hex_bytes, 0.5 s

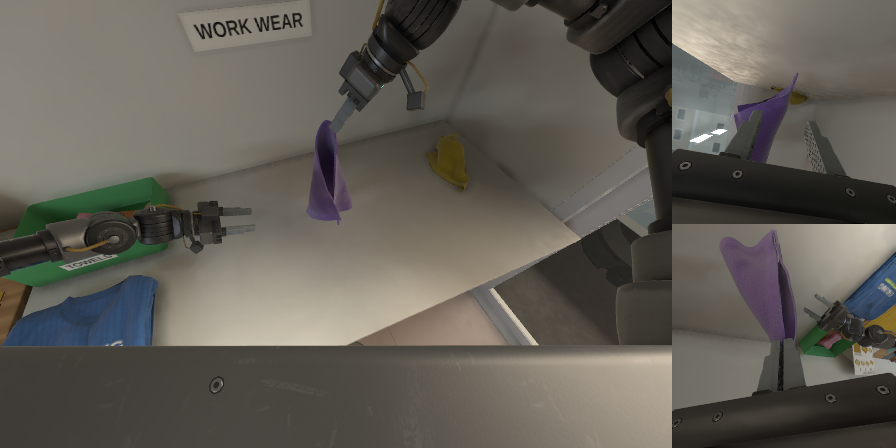R 2 259 415, -53 85 6, -38 -18 -91, 2. L -246 517 364, 86 37 35, -37 0 93, 50. Base. Head 0 56. Camera 667, 0 83 56, 100 0 0

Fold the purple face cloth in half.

82F7FE7DC7A97ABB6BF6B8008008008008008008A7800800800800800
